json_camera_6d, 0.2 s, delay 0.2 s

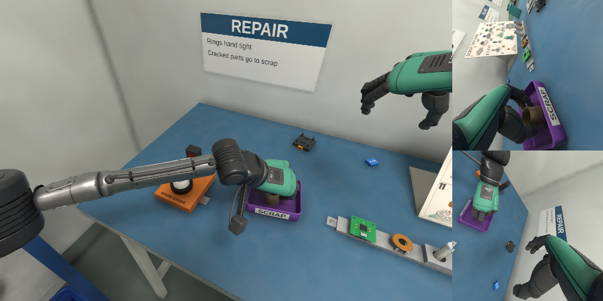R 309 -66 406, 33 40 85, -76 -43 49, 76, tips 15 1 124, 23 92 125, 6 92 126, -10 40 66, -22 39 60. L 116 104 550, 4 34 94, -100 -4 5, 34, tips 14 -20 124, 25 -68 125, 5 -70 126, -10 -43 56, -22 -42 51. Base. Head 1 32. Camera 479, 0 -75 -66
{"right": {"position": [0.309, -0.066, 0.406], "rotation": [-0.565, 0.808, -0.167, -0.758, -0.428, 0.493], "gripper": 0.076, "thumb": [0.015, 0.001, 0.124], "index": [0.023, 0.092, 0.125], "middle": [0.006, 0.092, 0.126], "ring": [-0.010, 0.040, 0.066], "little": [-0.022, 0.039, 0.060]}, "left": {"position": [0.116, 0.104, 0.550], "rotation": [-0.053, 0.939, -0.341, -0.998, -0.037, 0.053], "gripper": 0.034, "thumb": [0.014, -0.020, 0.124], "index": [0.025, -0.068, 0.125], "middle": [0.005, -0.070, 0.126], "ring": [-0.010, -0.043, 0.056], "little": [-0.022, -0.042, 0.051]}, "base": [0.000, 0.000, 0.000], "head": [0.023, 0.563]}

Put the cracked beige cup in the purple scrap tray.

{"right": {"position": [0.309, -0.066, 0.406], "rotation": [-0.565, 0.808, -0.167, -0.758, -0.428, 0.493], "gripper": 0.076, "thumb": [0.015, 0.001, 0.124], "index": [0.023, 0.093, 0.125], "middle": [0.006, 0.092, 0.126], "ring": [-0.010, 0.040, 0.066], "little": [-0.021, 0.039, 0.060]}, "left": {"position": [0.115, 0.104, 0.551], "rotation": [-0.052, 0.939, -0.340, -0.998, -0.036, 0.054], "gripper": 0.038, "thumb": [0.014, -0.018, 0.124], "index": [0.025, -0.070, 0.126], "middle": [0.005, -0.073, 0.126], "ring": [-0.010, -0.043, 0.056], "little": [-0.021, -0.041, 0.051]}, "base": [0.000, 0.000, 0.000], "head": [0.025, 0.563]}
